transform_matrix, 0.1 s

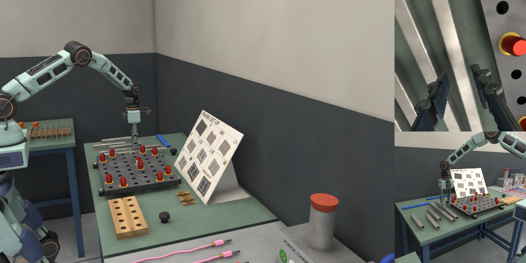R 585 235 864, 0 0 -100, -11 -99 0, 37. Base. Camera 215 -1489 1454, 37 88 -29, 92 -39 -1
matrix: 0.994 -0.107 0.001 0.585 -0.107 -0.994 -0.003 0.235 0.002 0.003 -1.000 0.864; gripper: 0.037
base: 0.000 0.000 0.000

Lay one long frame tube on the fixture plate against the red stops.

matrix: 0.995 -0.102 0.002 0.587 -0.102 -0.995 -0.003 0.235 0.002 0.003 -1.000 0.844
